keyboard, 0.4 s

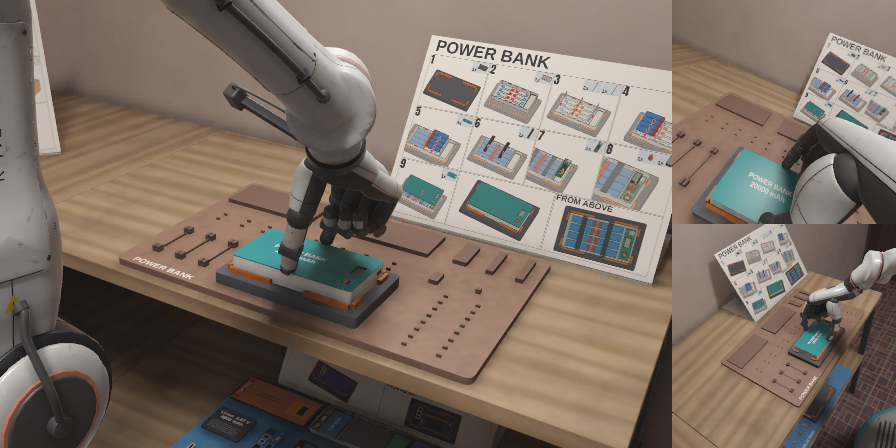R -12 461 907, -24 96 13, 49 1 87, 46, tips 24 20 177, 22 113 178, 9 62 105, -14 57 94, -31 56 84. Camera 527, 2 43 90, 100 -4 0

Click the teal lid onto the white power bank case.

> d1 r17 w1 x2 thumb -1 0 0
